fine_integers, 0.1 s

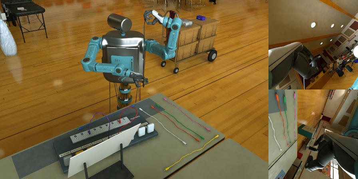R 480 215 340, 69 58 -43, -65 76 0, 27, tips 16 18 107, 16 75 108, 6 43 74. L 371 198 798, -16 -88 -44, 8 43 -90, 1, tips 18 -35 106, 18 -57 108, 6 -45 62. Base. Camera 1981 290 1244, -84 -8 -53, -10 100 0
48008,21465,33967,-7015,19245,4458,2675,1593,1751,10707,1629,7526,10790,630,4326,7443,37114,19770,79775,-2281,-25778,16076,113,1788,-3478,10641,1843,-5695,10778,636,-4486,6250,0,0,0

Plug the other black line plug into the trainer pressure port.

48500,21779,33868,-6999,19241,4448,2310,1593,2051,10607,1629,7226,10690,627,4340,7381,37104,19763,79784,-2286,-25780,16079,0,1745,-4092,10354,1992,-4948,10325,632,-4544,6318,-1,-1,0
